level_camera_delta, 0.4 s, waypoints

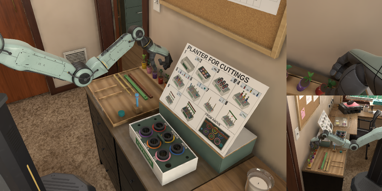R 81 706 1207, 5 100 1, 98 -5 21, 37, tips 20 28 149, 31 84 150, 8 84 150, -13 48 80. Base. Camera 1604, -1 60 80, 100 2 0

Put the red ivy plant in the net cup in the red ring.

R503556499501500499499t500500500i499500500m500500499r500500501
